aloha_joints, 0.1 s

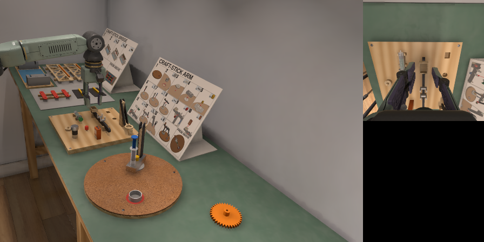R joints -66 99 83 81 82 98 90, 753 244 72, 0 0 -100, 96 -29 0, 40. Torso joints 607. Base. Camera 82 -665 560, 74 51 -44, 61 -78 13
[-1.155, 1.720, 1.456, 1.422, 1.435, 1.704, 1.578, 0.33, 0.607, 0.000, 0.000, 0.000]

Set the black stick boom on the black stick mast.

[-1.153, 1.715, 1.462, 1.421, 1.440, 1.700, 1.578, 0.28, 0.607, 0.000, 0.000, 0.000]
